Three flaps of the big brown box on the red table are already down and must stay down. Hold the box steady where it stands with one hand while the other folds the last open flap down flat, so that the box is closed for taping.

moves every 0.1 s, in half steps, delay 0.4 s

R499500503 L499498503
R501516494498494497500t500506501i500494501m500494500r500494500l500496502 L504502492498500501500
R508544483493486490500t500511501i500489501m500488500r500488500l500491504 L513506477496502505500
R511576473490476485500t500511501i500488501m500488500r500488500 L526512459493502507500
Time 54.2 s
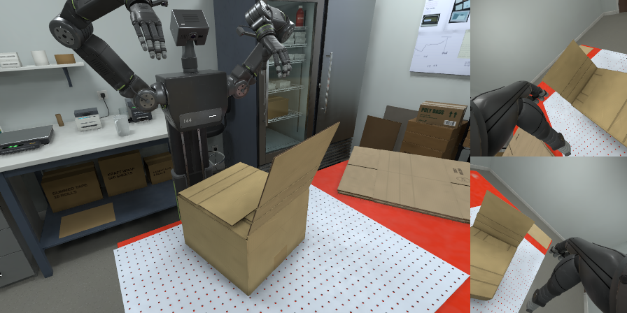C525 R451506421500600500549500413081t513490603i518589604m503590605r489590602l476588586e373485470 L530526466500600500450500587080t513510603i518411604m503410605r489410602l476412586e550489555

R514602467487470480500t500512500i500489500m500488500r500489500 L533516445490502511500
R512618471485464477500t500512500i500489500m500488500r500488500l501493503 L538520434489504512500
R511626476484462475500t500502500i500500499m500499500r500494500 L542522429487504513500
R507630488484462475500t500511500i500495500m500496500r500494500l500490502 L544524428485504514500
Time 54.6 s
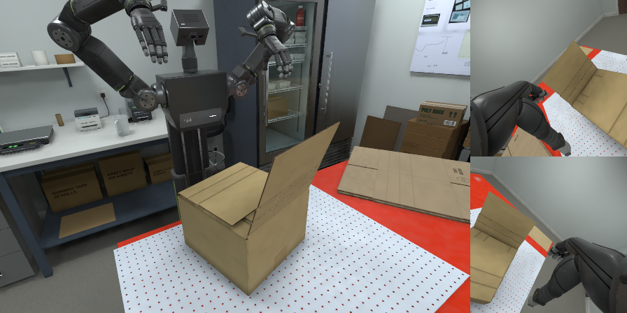C525 R452510419503600498553497415071t513497605i518581606m503582605r490582602l476582589e372487468 L532526464498600499451500587080t513510603i518411604m503410605r489410602l476412586e551490555

R503632498484462475500t500502500i500498500m500497500r500498500l500496500 L545524430485504514500
R500634507485462474500t500503500i500494500r500497500l500497499 L545524430485504514500
R497634514485460474500t500503500i500497500m500498500l500499499 L545526430484502513500
R493636522484462475500t501516497i500492499m500496499 L546528429484502513500
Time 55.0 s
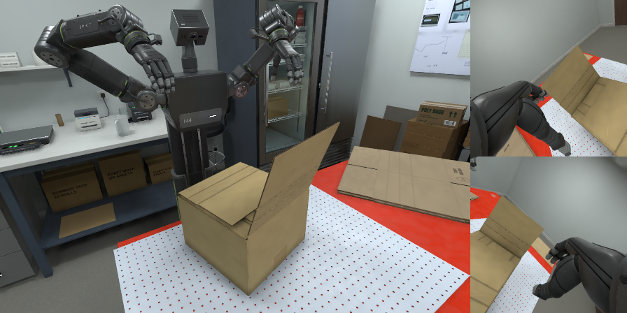C525 R455529413516598492567483428052t513507605i518572605m503572605r490570602l477575592e363498461 L538530452491599493453501588080t513510603i518411604m503410605r489410602l476412586e554493549

R489636527485462477500t500501500i500499500m500498500 L545528427484502513500
R485634536485464477500 L544528428485504514500
R484632544486464478500e469712537 L545528430485504514500
R482630550486466478500e481704563 L545530430485504514500
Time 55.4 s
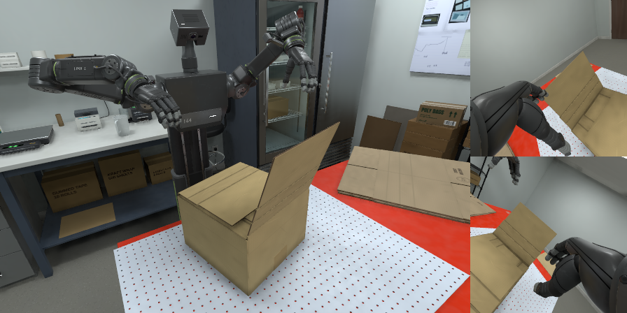C525 R455552413533594488578466447043t513512605i518567605m503568605r490567602l477569591e353519454 L545534440483598486454504589080t513510603i518411604m503410605r489410602l476412586e558497542

R479628555486468478500 L546532432485502514500
R477622556487470480500 L542530436486502512500
R475614557488470482500 L538528444488502510500
R476598551490474485500 L531524453489502509500
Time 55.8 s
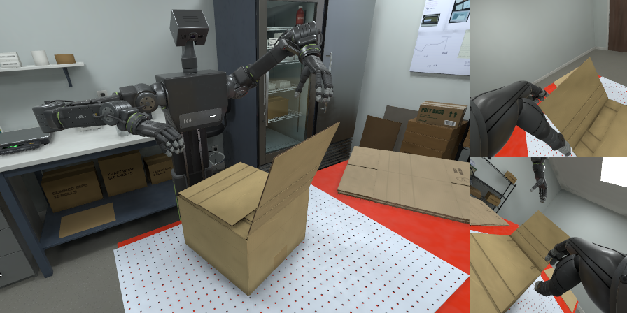C525 R453574419547587489581452468041t513513605i518566605m503566605r490567602l477569591e345552456 L552539427474595480456507590080t513510603i518411604m503410605r489410602l476412586e561503534

R480580546491478487500 L526520459491502508500
R486556533495486492500 L517516472492500505500
R493530519495492496500 L510508486495500503500
hold
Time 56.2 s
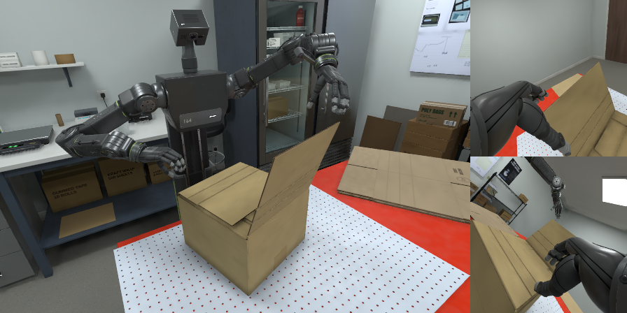C525 R450594428559580492579440485041t513512605i518566605m503566605r490567602l477569591e344580471 L559544416467591474457510590080t513510603i518411604m503410605r489410602l476412586e562510525

hold
L499498503
hold
hold
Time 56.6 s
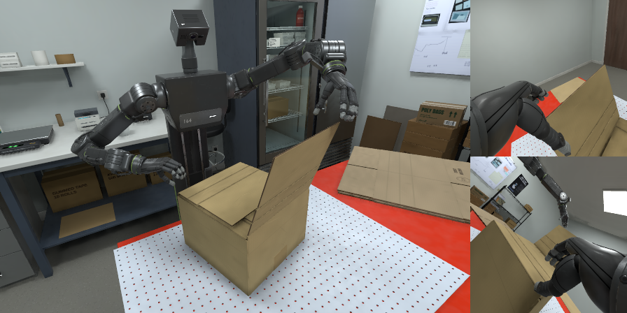C525 R448603432564577494576436494041t513512605i518566605m503566605r490567602l477569591e348592484 L562546411464589472457511590080t513510603i518411604m503410605r489410602l476412586e563515520

hold
R498498504
R499496506 L499496506
hold
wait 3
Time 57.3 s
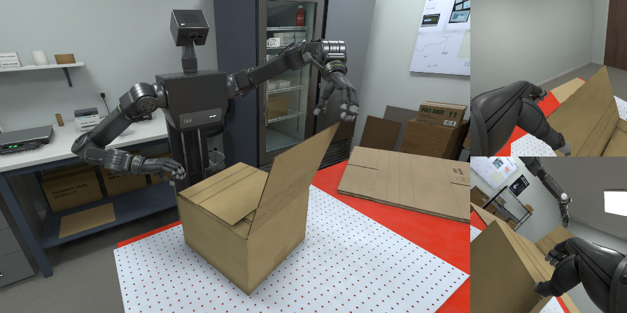C525 R448603433564577494577436494041t513512605i518566605m503566605r490567602l477569591e347592483 L562546411464589471457512590080t513510603i518411604m503410605r489410602l476412586e563515520

R513524498
R526548492
R533558488
R531552485
R523542487
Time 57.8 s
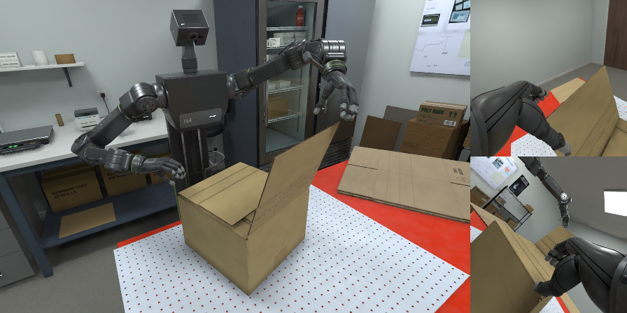C525 R448603433564577494577436494041t513512605i518566605m503566605r490567602l477569591e347592484 L562546411464589471457512590080t513510603i518411604m503410605r489410602l476412586e563515520

R515532490
R508518495
hold
hold
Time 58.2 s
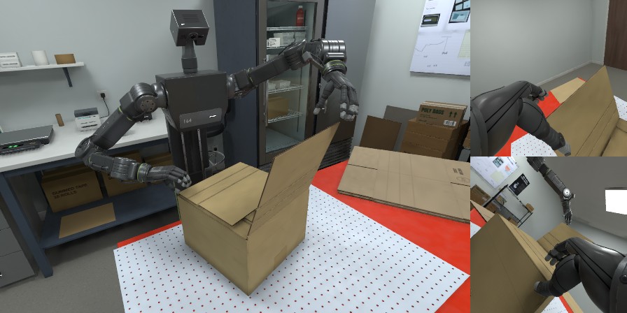C525 R453612430564577494577436494041t513512605i518566605m503566605r490567602l477569591e353598481 L562546411464589471457512590080t513510603i518411604m503410605r489410602l476412586e563515520

hold
hold
R501504502 L496522505500502500500
R502504499 L494542509
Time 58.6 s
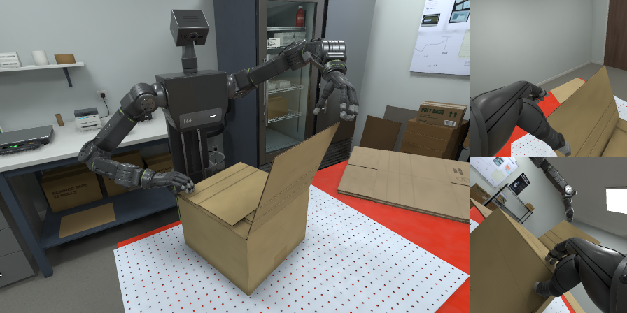C525 R455615429564577494576436494042t513512605i518566605m503567605r490567602l477569591e354599480 L562546411464589471457512590080t513510603i518411604m503410605r489410602l476412586e563515520

Rm500498500 L490558514502502499500
R503504498501500502500 L486560519502504499500
L474542529502504499500
Rt499500499 L460522545503506498500
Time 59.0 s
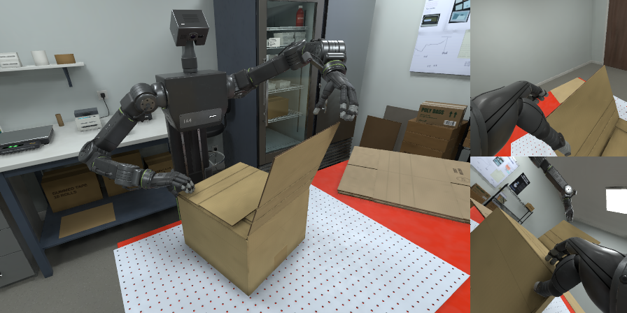C525 R455615429564577494576436494042t513512605i518567605m503568605r490567602l477569591e354599480 L561547411464589471457512590080t513510603i518411604m503410605r489410602l476412586e564516520

Rm499497500 L442502565507512496500
L427494582510518493500
L416496594512526492500e512484562
Rm500496500 L409502603513530491500e512490562
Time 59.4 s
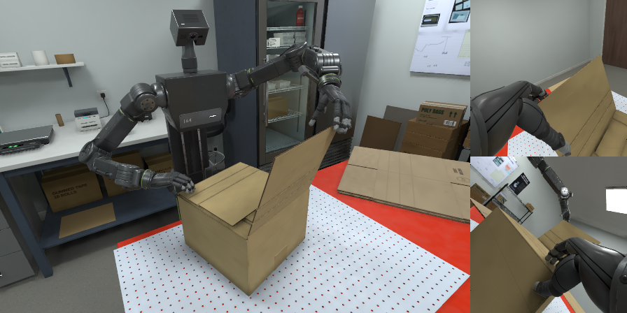C525 R455615429564577494576436494043t513512605i518567605m504568605r490567602l477569591e355599480 L559556415464589473459511591080t513510603i518410604m503410605r489410602l476412586e565516524

L406516605515532490500e511494557
Rm500495500 L406530605516534487500e507496551
Rt499501501i500499500 L409548603516536487500e508502541
L412562599515536486500e505504530
